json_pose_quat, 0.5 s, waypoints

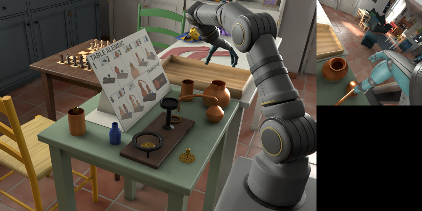R 337 -423 228, 7 -15 -99, -91 -41 0, 81, tips 13 -9 103, 20 88 104, 5 89 105. Base. Camera 86 676 645, 36 -80 -48, -90 -43 4
{"arm": {"position": [0.337, -0.423, 0.228], "rotation": [0.046, 0.837, -0.541, 0.070], "gripper": 0.081, "thumb": [0.013, -0.009, 0.103], "index": [0.020, 0.088, 0.104], "middle": [0.005, 0.089, 0.105]}, "base": [0.000, 0.000, 0.000]}

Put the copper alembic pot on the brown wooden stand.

{"arm": {"position": [0.350, -0.509, 0.145], "rotation": [0.046, 0.836, -0.541, 0.074]}}
